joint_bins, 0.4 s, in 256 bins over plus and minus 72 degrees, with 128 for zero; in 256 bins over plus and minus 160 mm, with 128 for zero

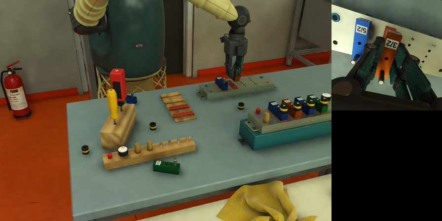R joints 128 -10 62 94 131 60 -96, 561 318 89, 0 0 -100, 3 100 0, 22. Torso joints 554. Base. Camera 1681 -320 677, -82 25 -52, 30 95 -2

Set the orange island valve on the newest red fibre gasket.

126 127 127 129 126 125 129 3 128 128 128 128
